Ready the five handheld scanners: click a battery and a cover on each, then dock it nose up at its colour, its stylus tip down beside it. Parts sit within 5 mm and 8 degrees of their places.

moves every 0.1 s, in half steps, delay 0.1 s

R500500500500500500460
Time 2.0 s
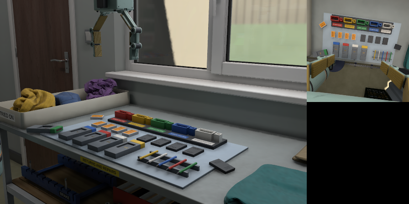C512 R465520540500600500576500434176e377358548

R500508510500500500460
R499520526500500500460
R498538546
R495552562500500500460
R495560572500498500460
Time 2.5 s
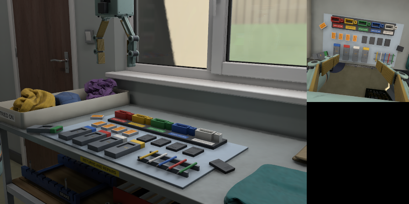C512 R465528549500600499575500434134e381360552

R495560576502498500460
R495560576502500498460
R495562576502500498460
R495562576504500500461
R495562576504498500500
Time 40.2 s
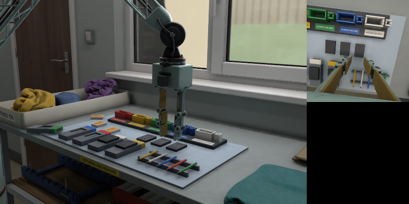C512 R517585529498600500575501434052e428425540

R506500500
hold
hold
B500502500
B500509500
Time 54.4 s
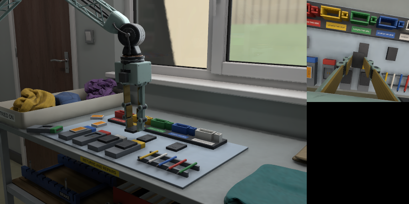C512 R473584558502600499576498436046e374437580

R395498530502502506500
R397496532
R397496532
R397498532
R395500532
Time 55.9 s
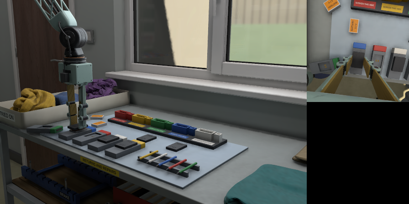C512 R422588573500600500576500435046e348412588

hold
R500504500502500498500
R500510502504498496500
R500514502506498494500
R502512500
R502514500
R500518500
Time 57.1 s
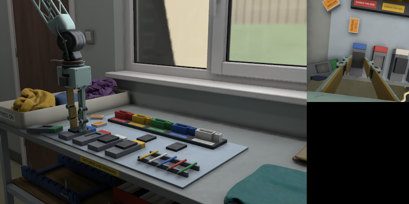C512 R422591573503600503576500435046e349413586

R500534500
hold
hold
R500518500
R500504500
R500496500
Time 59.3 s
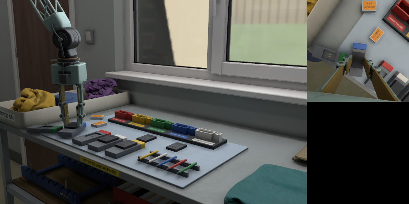C512 R415590580501600504598499482046e346410589

hold
hold
R500502500
R500506500500500500513
hold
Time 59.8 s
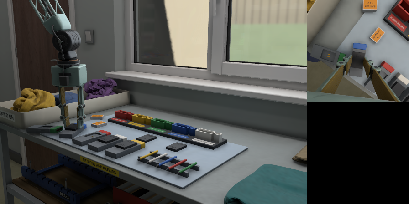C512 R415591580501600504598500482046e347411589

hold
hold
hold
hold
R500484504500502500500
R503468514500506500492
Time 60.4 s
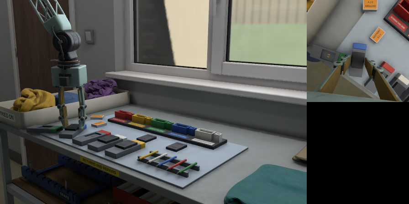C512 R415591580501600504598500482060e346410590

R510468540500520500500
R518482563498534502500
R523494579498550504500
R521498583500560502500
R521500581500564502500
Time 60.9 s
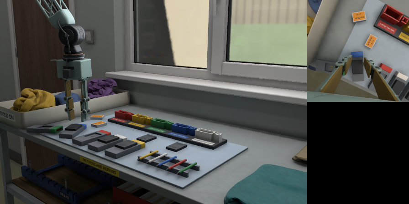C512 R419585594501600502588500453052e345409600

R521498577500566502500
R523502575502566502500
R519504573502566500500
R521504575500568500500
R521504579500566500500
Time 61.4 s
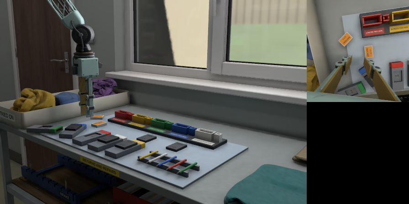C512 R425586617500600500539500408052e349411612

R521508581502562500500
R521510579502554500500
R519516571502544500500
R514522549502526498500
R507520524502512498500
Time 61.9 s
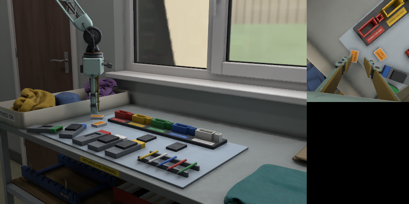C512 R430589635499600499497499400052e354416624

R502512508
hold
hold
hold
hold
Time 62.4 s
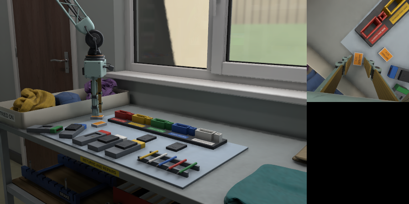C512 R430591637500600500494500400052e355417624

R500508500
R500518500
R500520500
R500514500
R500506500
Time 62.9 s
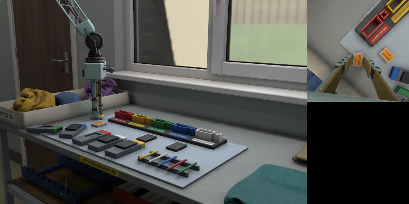C512 R430594637500600500494500400052e357418624

hold
hold
R500500500500500500474
hold
hold
hold
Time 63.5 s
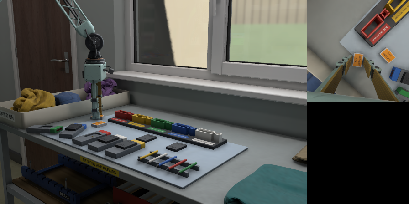C512 R431595637500600500494500400040e357419624

hold
hold
hold
hold
R494484494
R485472485500502500500
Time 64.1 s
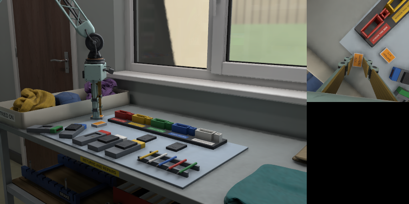C512 R430595637500600500494500400038e356418624

R465468463500506498500
R446478444500508498500
R431482429498512498500
R425484423496514500500
R423488421494516500500
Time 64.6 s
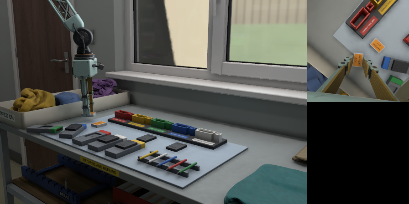C512 R418588624503600500487500401038e344408615

R423490421494516500500
R425492421494518500500
R423494419494518500500
R423494421496516498500
R425496423496514500500
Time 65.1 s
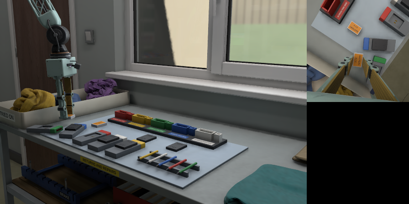C512 R395586600507600497471499404038e330399605

R431500429494512500500
R444506440494510502500
R464514459
R483518477
R494514492
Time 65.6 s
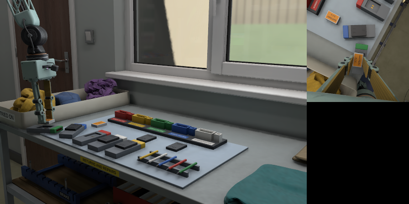C512 R383588587507600495464498407038e326397598

hold
hold
hold
hold
hold
R500504498
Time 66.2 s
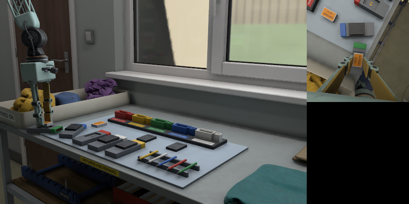C512 R382588587506600494464497407038e326398598

R502508498500500498500
R502510500
R500508500
R500514500
R502522500
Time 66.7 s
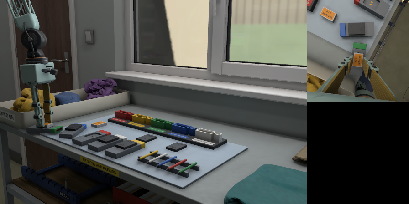C512 R383590586507600494464497407038e328399597

R502530500
R502534498
R502500500
hold
hold
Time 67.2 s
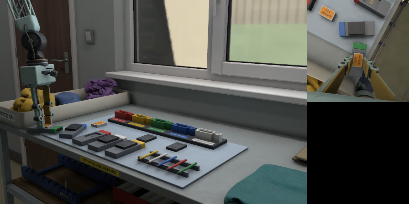C512 R383592586507600494464497407038e330400597

hold
hold
hold
R498502500
hold
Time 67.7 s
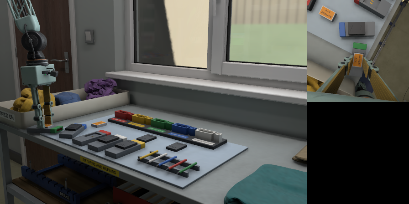C512 R383592586507600494464497407038e330399597

R498496500
R498492500
R498492500
hold
R500498500
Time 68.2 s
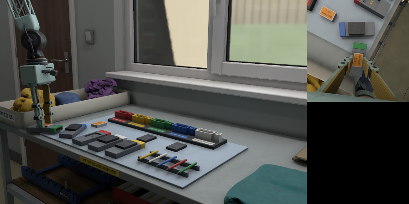C512 R382591586507600494464497407038e329399597

hold
hold
R502502500
R502504500500500502511
R502504500
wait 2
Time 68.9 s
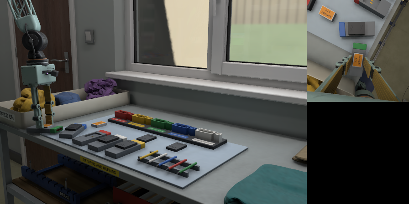C512 R383591586506600494464497407050e330399597

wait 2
R506484498
R516468495500498500510
R542468490500492500500
R573482483500486502500
R597494476500478504500
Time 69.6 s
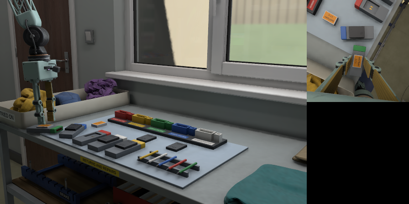C512 R389586585507600494468497405058e328399597

R607498472500472502500
R609500472500468502500
R609502472500464502500
R607504474498462500500
R603504474498462498500
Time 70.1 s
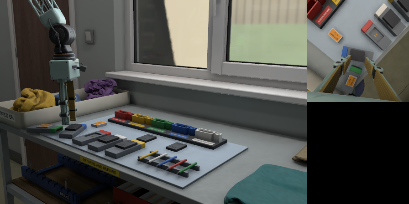C512 R417585578503600497496497400060e345409592

R599502476500462498500
R597504474500462498500
R595504474500460498500
R595504476500460498500
R597504476500462498500
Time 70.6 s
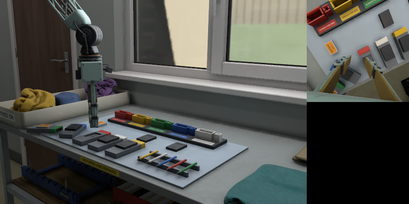C512 R443586571501600498532498405060e360421588

R601504476500462498500
R603504474500462498500
R607504474500464498500
R609508472500466498500
R609508472500470498500
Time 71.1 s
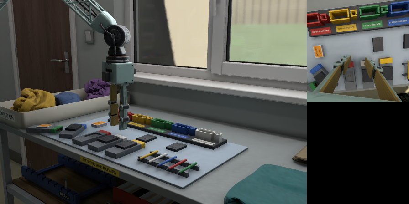C512 R470586565499600500563500422060e376439583

R599512474500476496500
R585516479500482496500
R559522486500488494500
R534526493500494494500
R512516496
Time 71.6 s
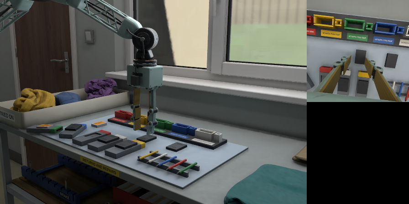C512 R492590559498600501576502435060e389457580

hold
hold
hold
R502510502
R502520504500498500500
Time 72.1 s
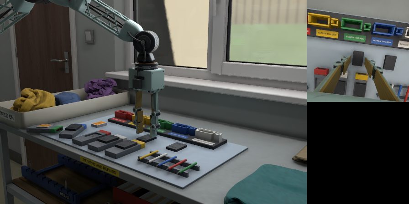C512 R493592559500600500576500435060e389456580

R502524502
R500516500
hold
R500504500
hold
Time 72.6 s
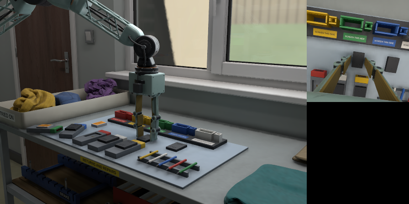C512 R493596559500600500576500436060e390458580

R500500500500500500474
hold
hold
hold
hold
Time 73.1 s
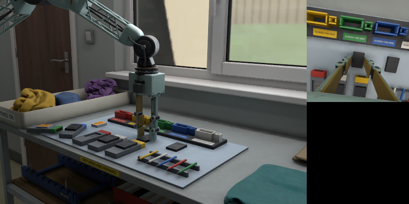C512 R493596559500600500576500436047e390458580

hold
hold
hold
R496480502500502500500
R484460505500506500500
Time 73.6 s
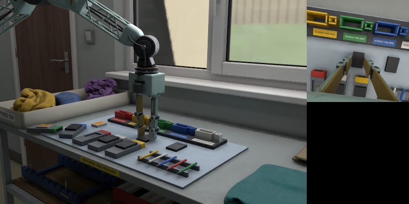C512 R493595559500600500576500435046e389457580

R454448512500512498500
R427458517498518500500
R403470524498524500500
R395482526500528502500
R391490528500532502500
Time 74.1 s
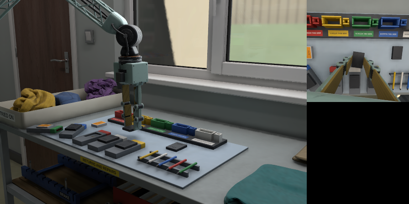C512 R473585564503600499563497422046e374436584

R391494528500536504500
R395496526500538504500
R399498526500538504500
R401498526502538502500
R403498526500538502500
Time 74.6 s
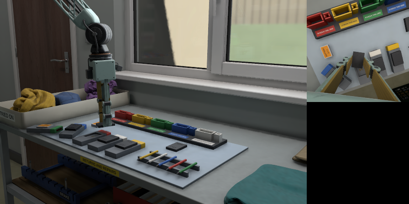C512 R443584572505600497529496404046e357419589

R405498524500538502500
R405498524500538502500
R401498524502538502500
R399498526502538500500
R397498526502536500500
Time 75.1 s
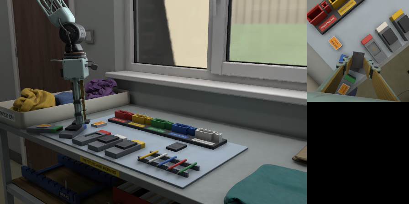C512 R419584578507600496498496400046e341407593

R391496526502536502500
R391498526502534502500
R393502528500530502500
R403506526500522502500
R417510519502516502500
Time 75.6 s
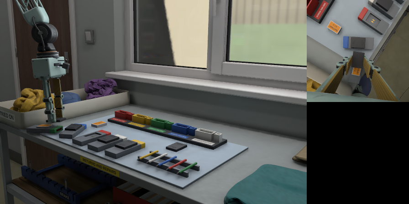C512 R391584585508599494469497405046e326397598

R444516512502510504500
R470522507502506504500
R490516502
hold
hold
